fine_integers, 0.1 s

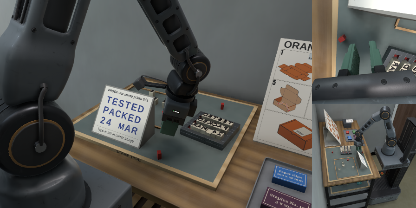R 386 -73 83, 1 26 -97, 91 40 12, 22. Base. Camera -141 -353 469, 75 45 -47, 52 -86 0
38622,-7341,8317,-16192,-25150,-3465,2235,0,0,0

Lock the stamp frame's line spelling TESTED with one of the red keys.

34492,-6416,8209,-13779,-27831,-1026,2235,1,0,-4
